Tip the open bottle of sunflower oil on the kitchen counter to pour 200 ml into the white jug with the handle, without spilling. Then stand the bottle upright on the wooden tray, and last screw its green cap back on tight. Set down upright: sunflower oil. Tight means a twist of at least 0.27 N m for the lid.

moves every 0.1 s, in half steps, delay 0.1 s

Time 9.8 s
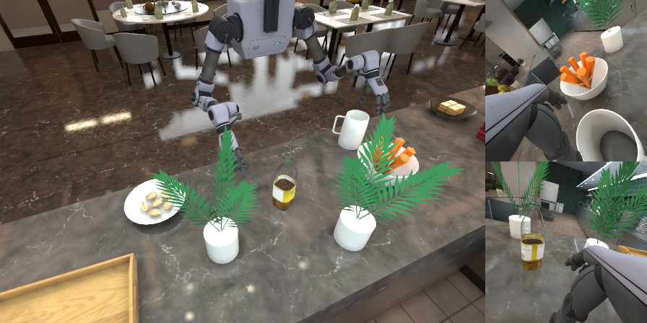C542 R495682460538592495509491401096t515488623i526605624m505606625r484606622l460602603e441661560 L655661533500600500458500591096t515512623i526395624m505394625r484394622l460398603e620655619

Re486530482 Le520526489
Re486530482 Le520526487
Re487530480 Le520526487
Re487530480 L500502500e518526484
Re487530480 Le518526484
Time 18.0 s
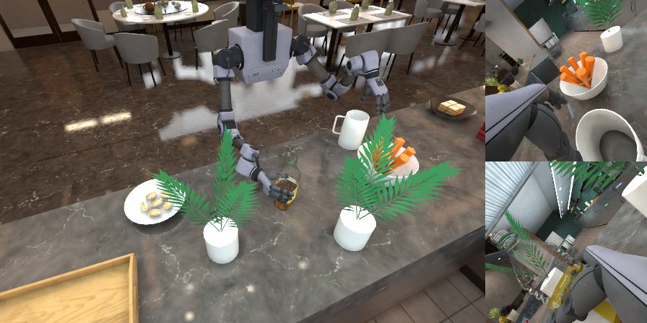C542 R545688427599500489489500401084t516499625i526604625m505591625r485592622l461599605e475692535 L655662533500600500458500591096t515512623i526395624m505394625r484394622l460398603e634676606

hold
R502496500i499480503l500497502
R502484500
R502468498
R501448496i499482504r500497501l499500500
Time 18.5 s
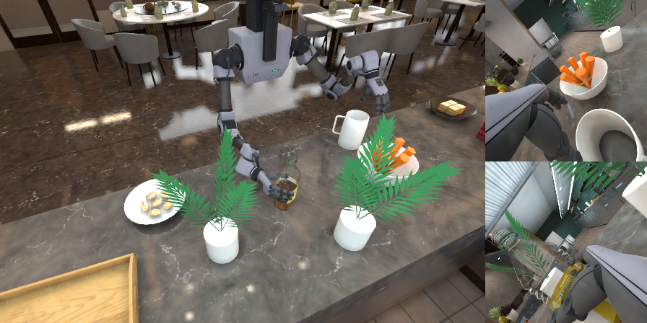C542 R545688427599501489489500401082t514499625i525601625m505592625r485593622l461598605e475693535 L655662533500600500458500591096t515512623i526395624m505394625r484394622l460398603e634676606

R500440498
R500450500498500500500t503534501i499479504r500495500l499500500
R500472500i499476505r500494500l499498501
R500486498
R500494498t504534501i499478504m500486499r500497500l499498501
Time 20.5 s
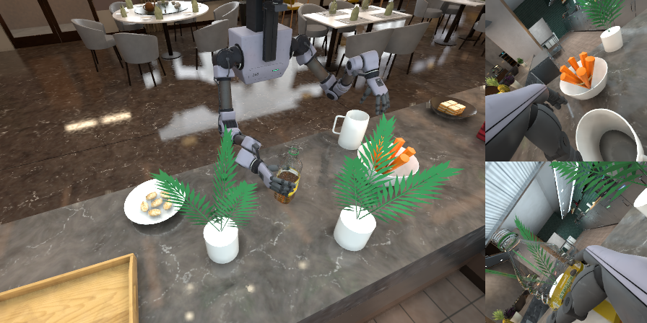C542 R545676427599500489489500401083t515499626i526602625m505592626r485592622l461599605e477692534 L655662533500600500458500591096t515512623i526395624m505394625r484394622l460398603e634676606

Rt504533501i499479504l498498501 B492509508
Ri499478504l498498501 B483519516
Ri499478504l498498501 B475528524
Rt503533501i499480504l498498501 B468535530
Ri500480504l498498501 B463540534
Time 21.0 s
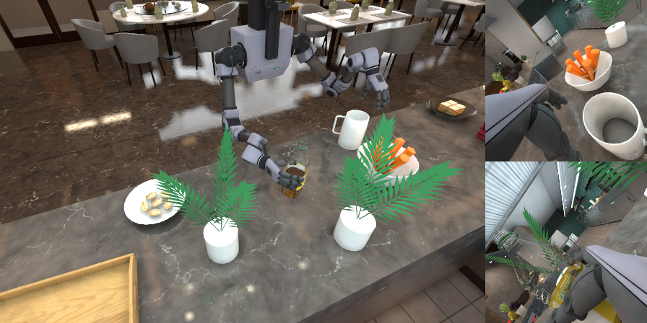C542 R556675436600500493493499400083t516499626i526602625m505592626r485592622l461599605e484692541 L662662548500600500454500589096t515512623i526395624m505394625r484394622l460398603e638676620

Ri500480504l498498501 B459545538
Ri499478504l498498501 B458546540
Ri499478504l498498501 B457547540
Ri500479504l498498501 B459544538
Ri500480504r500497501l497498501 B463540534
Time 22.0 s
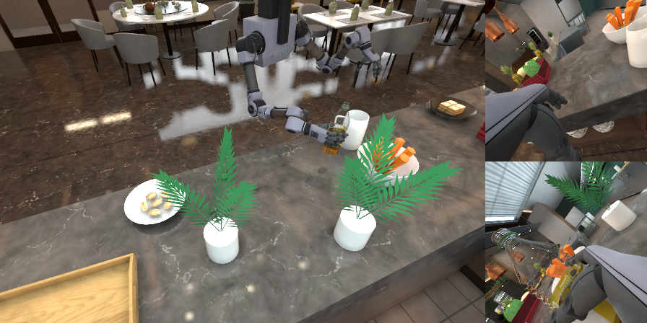C542 R614676506598499518518500402083t516499626i526603625m505591626r485592622l461598605e517692588 L688662639500600500433500575096t515512623i526395624m505394625r484394622l460398603e647676703

Ri500481504r500497500l497498501
Ri500480504r500497500l497498501
Rt502532501i500478504l497498501
Ri500478504l497498501
Ri500480504r500496500l497498501
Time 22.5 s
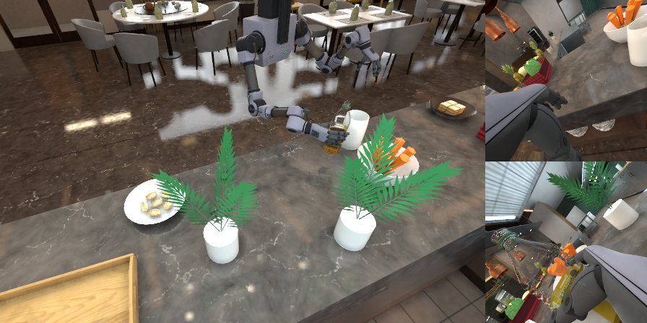C542 R614676506598500518518499402084t516499626i526603625m505591626r485592622l461598605e518692589 L688662640500600500433500574096t515512623i526395624m505394625r484394622l460398603e647676704

Ri500481504r500496500l497498501
Ri500481504r500496500l497498501
Ri500479504r500497500l497498501
Rt503532501i500478504r500497500l497498501
R502498498497502504500i500479504r500497500l497498501
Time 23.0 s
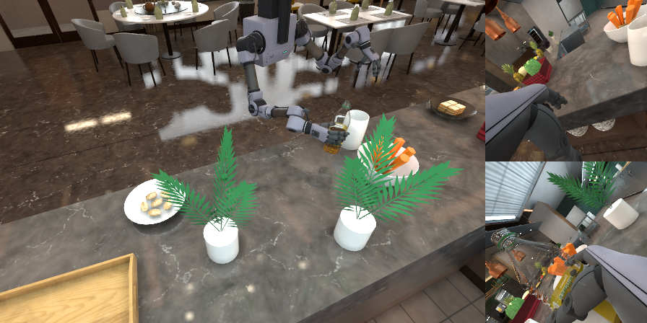C542 R614676506598500518518500402084t515499625i526604625m505591626r485592622l461599605e518692589 L688662640500600500433500574096t515512623i526395624m505394625r484394622l460398603e647676704

R508500501491508507500i500481504l496498501
R514502502484512510500i500481504l496498501
R518504503482516514500i500479504l496497501
R520504503477520517500i500478504l496498501
R520504503475522519500i500479504l496499500
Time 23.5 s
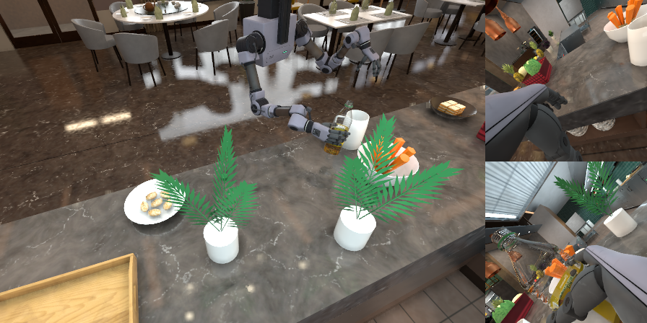C542 R617677506599508510510491401084t515499626i526604625m505591626r485592622l461598605e523693593 L688662640500600500433500574096t515512623i526395624m505394625r484394622l460398603e647676704

R518504503477520517500i501481504r500496501l496499500
R516504502477520517500i501481504r500496501l496497501
R512500504477516519500t501531501i501480504r500496500l496497501
R505496507475514521500i501479504r500496500l496497501
R497492506473510522500i501479504r500497500l496497501
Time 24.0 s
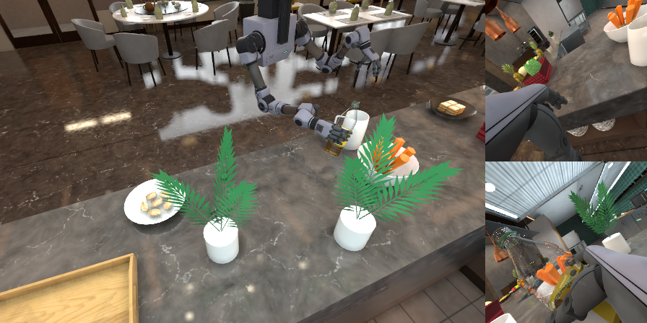C542 R621679507597523490497472404084t516498625i526604625m505591626r485591623l461597606e533693603 L688662640500600500433500574096t515512623i526395624m505394625r484394622l460398603e647676704

R491488505475504523500t501534501i501479504m500489498r499500500l496498500
R490484503474500525500i501480504r499502500l496498500
R492482503474500525500i501480504r499500500l495498500
R496482501476500525500i501480504m500490499r500498499l495498500
R498482500474500525500i501480504r500497499l495498500
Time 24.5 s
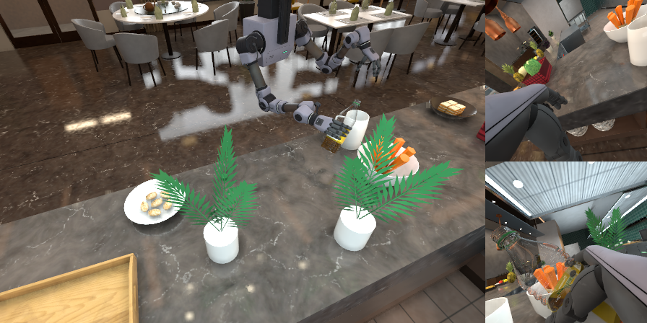C542 R619677508589540476501447415085t516497625i526603625m505589626r485591623l462595607e534693606 L688662640500600500433500574096t515512623i526395624m505394625r484394622l460398603e647676704

R500482498474498527500i501480504r500503499l495498500
R500484498476500527500t500535501i501480504r500504500l495500500
R498482498474500525500i501480504l494500499
R496484497474500525500i501480504r500499500l494499499
R495482495474500527500i501480504r500495500l494499500
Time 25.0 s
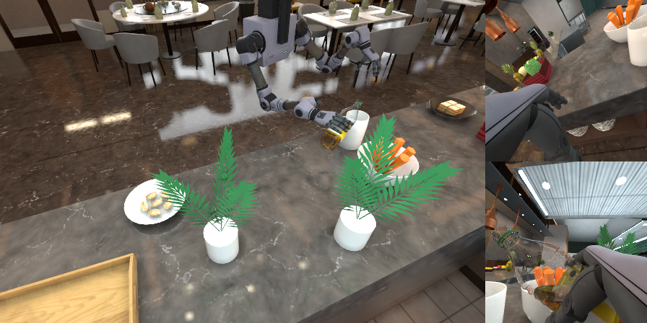C542 R618674507578552465515430430084t516497625i526603625m505589626r485593622l462594607e536692605 L688662640500600500433500574096t515512623i526395624m505394625r484394622l460398603e647676704

R497482495474500527500t500535501i501480504r500496500l494500499
R497484495479500521500i502480504r500502500l494500499
R496488497486500514500i502480503r500504500l494499499
R498492498493500509500t499535501i502480504r500503500l494500499
R500494498i502480504r500498500l493500499
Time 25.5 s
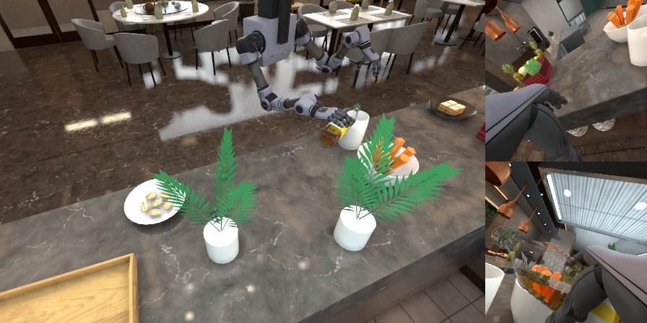C542 R616671506567558454530422445084t516497625i526603625m505589626r485593622l462594607e537692604 L688662640500600500433500574096t515512623i526395624m505394625r484394622l460398603e647676704

R500496498498500502500i502480504r500494500l493500499
Ri502480504r500497500l493500499
Ri502481504r500503500l493500499
Ri502481503l493500499
R500496500i502481503l492500499
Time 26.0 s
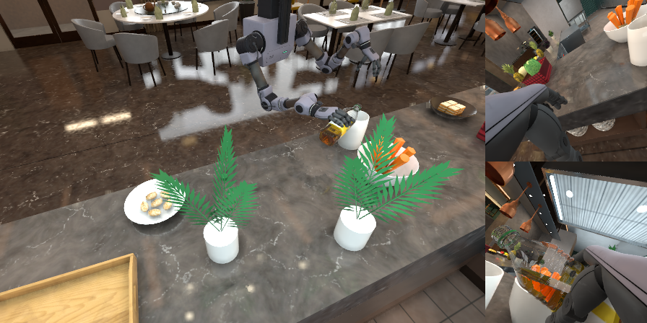C542 R616670506566559453531422446084t516497625i526602626m505589626r485591622l462594607e537691604 L688662640500600500433500574096t515512623i526395624m505394625r484394622l460398603e647676704

Ri502482503r500497500l492500499
Ri503484503m500488499r500495500l492499499
Rt498534501i503485503r500498500l492499499
Ri503484503m500488498r500503500l492499499
Ri503483503l492500499
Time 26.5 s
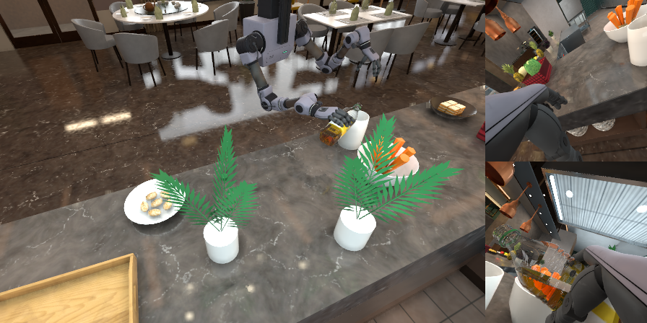C542 R616670506566559453531422446082t517498625i525600626m505590627r485591622l462595607e537691604 L688662640500600500433500574096t515512623i526395624m505394625r484394622l460398603e647676704

Ri503482503r500501500l492500499
Ri503483503r500495500l491500499
Ri503484503l491500499
Ri503484503r500501500l491500499
R500494498495500503500i503484503r500503500l491500499
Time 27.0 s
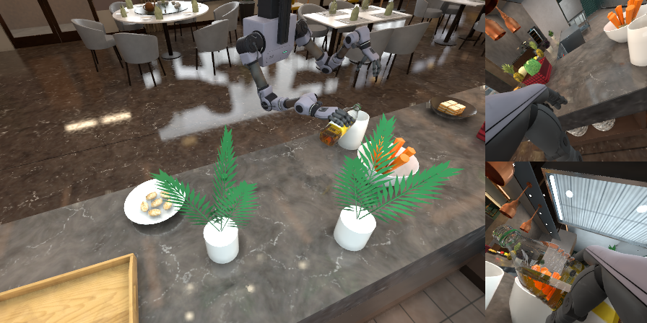C542 R616670506566559453531422446082t516498625i525600626m505590626r485591622l462595607e537691604 L688662640500600500433500574096t515512623i526395624m505394625r484394622l460398603e647676704

R501486494490498511500i503483503l491500499
R503482492486498514500i503483503r500497500l491499499
R503480494484500516500i504483503r500494500l491500499
R500478498483500518500t501541498i498478503m500486497l500496502
R500476500484500516500r500494500
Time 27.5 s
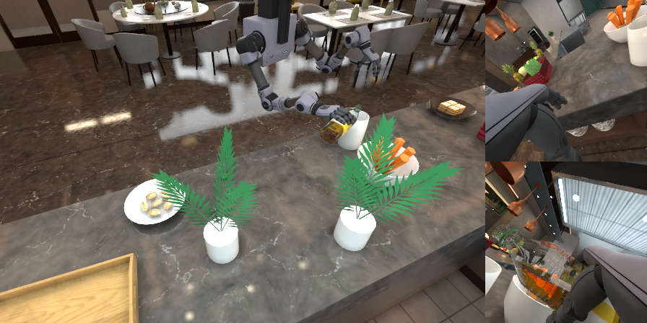C542 R617668505561560448538420453082t516498625i525600626m505590626r485592622l462595606e538690603 L688662640500600500433500574096t515512623i526395624m505394625r484394622l460398603e647676704

R502476500484500516500
R502476502484500516500t501539497i498477502m500485497l500498501
R502480502488500514500
hold
R500494500t501540496i498479501m500484497r500494500
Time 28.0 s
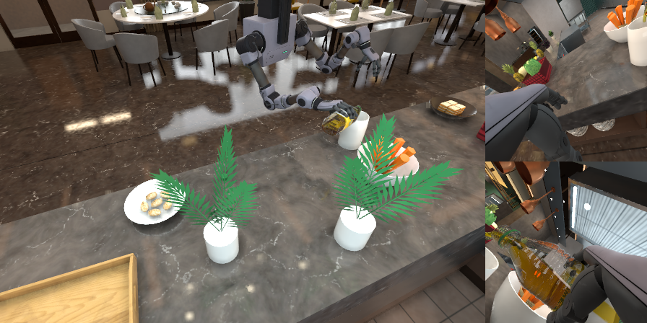C542 R617662505552560439550421465077t516501625i525597626m505590626r485590622l462594607e541689603 L688662640500600500433500574096t515512623i526395624m505394625r484394622l460398603e647676704

R500496500500500500500
hold
Rt501541495i498479500m500483497
hold
hold
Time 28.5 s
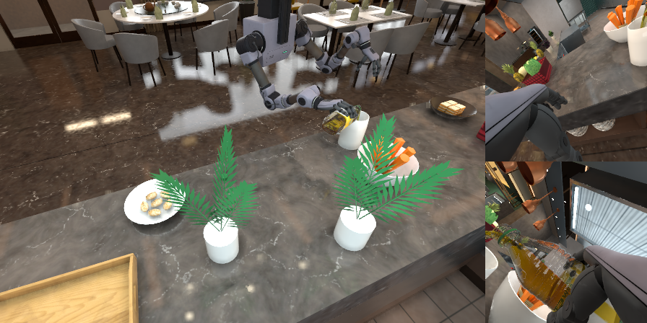C542 R617662505552560439550421465075t516502624i525594626m505589626r485590621l462594607e542689603 L688662640500600500433500574096t515512623i526395624m505394625r484394622l460398603e647676704

Rt501542495i498479500m500481497l500498501
hold
hold
hold
hold
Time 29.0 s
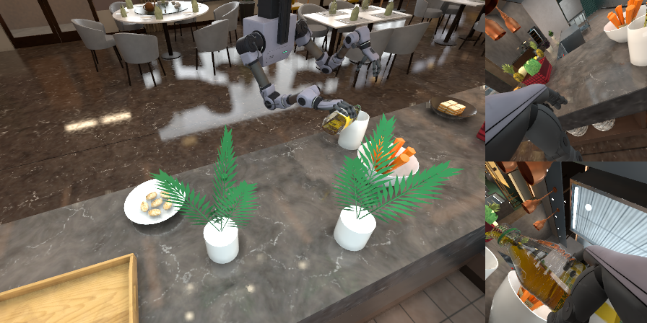C542 R617662505552560439550421465073t516501624i525591625m505588626r485589621l462594607e542689603 L688662640500600500433500574096t515512623i526395624m505394625r484394622l460398603e647676704

hold
hold
hold
hold
hold
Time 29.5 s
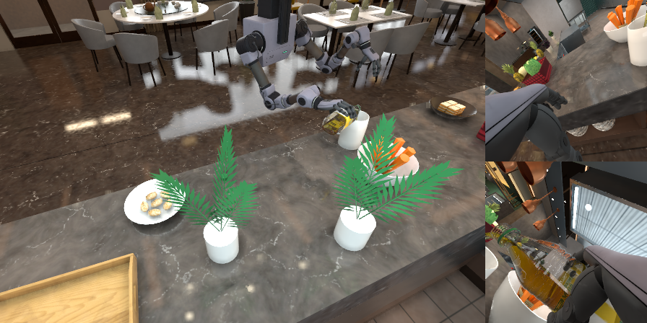C542 R617662505552560439550421465073t516501624i525591625m505588626r485589621l462594607e542689603 L688662640500600500433500574096t515512623i526395624m505394625r484394622l460398603e647676704

hold
hold
hold
hold
hold
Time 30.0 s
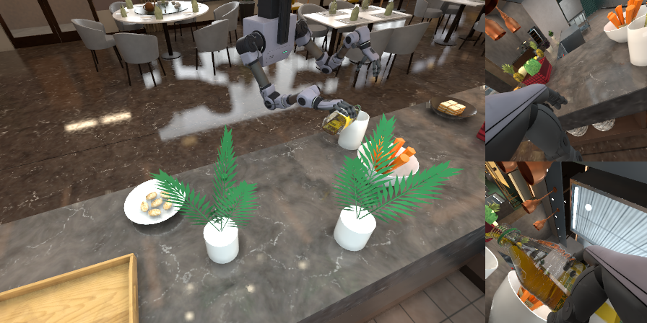C542 R617662505552560439550421465073t516501624i525591625m505588626r485589621l462594607e542689603 L688662640500600500433500574096t515512623i526395624m505394625r484394622l460398603e647676704

hold
hold
hold
hold
hold
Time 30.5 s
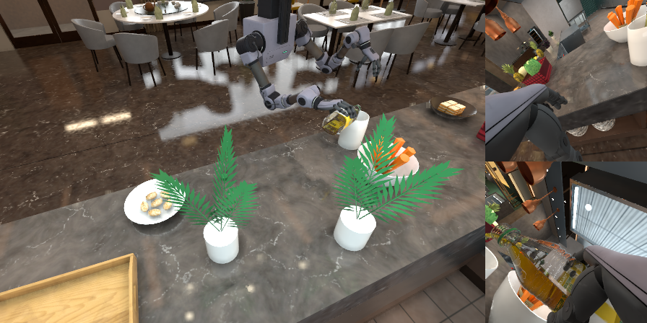C542 R617662505552560439550421465073t516501624i525591625m505588626r485589621l462594607e542689603 L688662640500600500433500574096t515512623i526395624m505394625r484394622l460398603e647676704

hold
hold
hold
R500500498
R500500498500500498500
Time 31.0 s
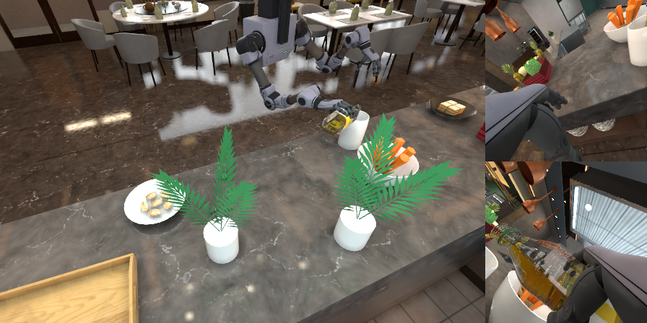C542 R617662505552560439550421465073t516501624i525591625m505588626r485589621l462594607e542689603 L688662640500600500433500574096t515512623i526395624m505394625r484394622l460398603e647676704

hold
hold
hold
R500500500
R498510500509500491500
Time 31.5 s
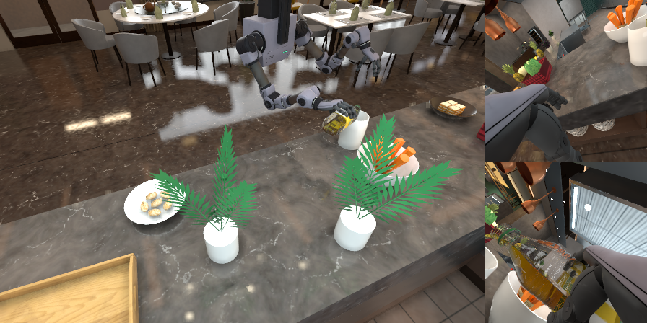C542 R617662505553559439549420465073t516501624i525591625m505588626r485589621l462594607e541689603 L688662640500600500433500574096t515512623i526395624m505394625r484394622l460398603e647676704

R498520498517500482500t502543494m500481497r500494500l500498501
R496524497519500481500
R496524497521500481500
R500522500521500481500t501543494i498479500m500480497
R502518500519500482500
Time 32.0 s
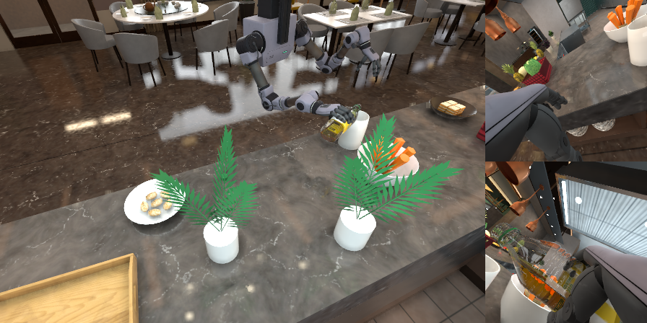C542 R616667505561559448538420454073t516502624i525592625m505588626r485589621l462594607e538690603 L688662640500600500433500574096t515512623i526395624m505394625r484394622l460398603e647676704

R502508500512500490500
R500502500
hold
hold
hold
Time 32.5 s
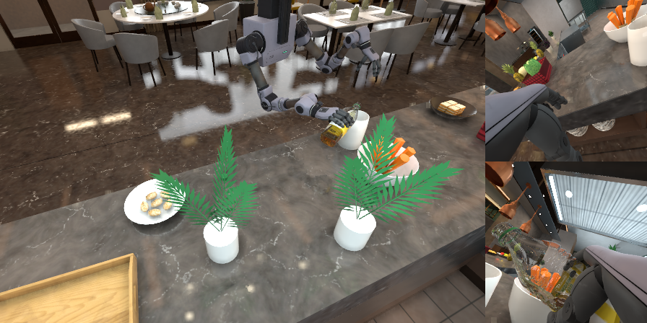C542 R617670505567558454531422446073t516502624i525592625m505588626r485589621l462594607e537691603 L688662640500600500433500574096t515512623i526395624m505394625r484394622l460398603e647676704

hold
hold
hold
hold
hold
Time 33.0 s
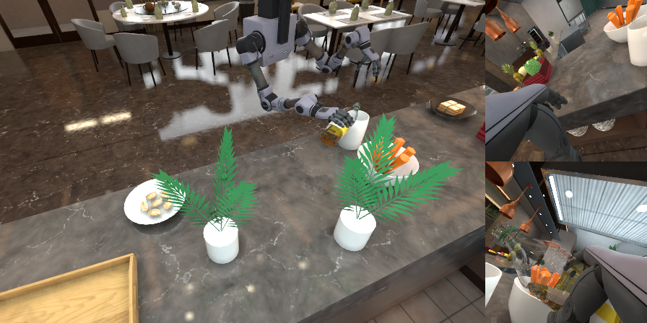C542 R617670505567558454531422446073t516502624i525592625m505588626r485589621l462594607e537691603 L688662640500600500433500574096t515512623i526395624m505394625r484394622l460398603e647676704

hold
hold
hold
hold
Lr501507501l500501500
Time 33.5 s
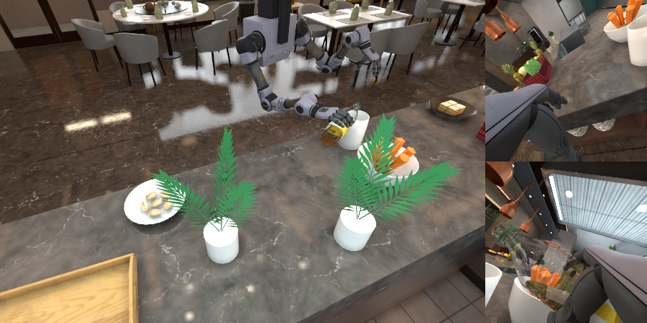C542 R617670505567558454531422446073t516502624i525592625m505588626r485589621l462594607e537691603 L688662640500600500433500574096t515512623i526395624m505394625r484394622l460398603e647676704

Lr503533498l504518506
Lr505560474l510548499
Lr504552453l512560473
Lr501526452l507539454
Lr500506475l502513461
